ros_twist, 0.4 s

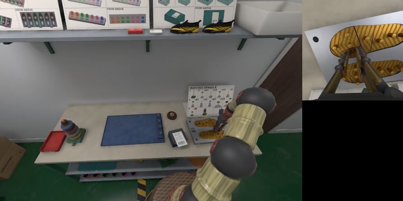R 398 -530 55, 0 1 -100, 34 94 1, 21. Base. Camera 54 159 951, 67 -21 -72, -30 -95 0

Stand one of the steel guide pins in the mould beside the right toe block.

twist: {linear: {x: 0.024, y: 0.106, z: 0.127}, angular: {x: 0.00, y: 0.00, z: 0.00}}
gripper: {position: 0.021}
cmd_vel: {linear: {x: 0.000, y: 0.000}, angular: {z: 0.000}}
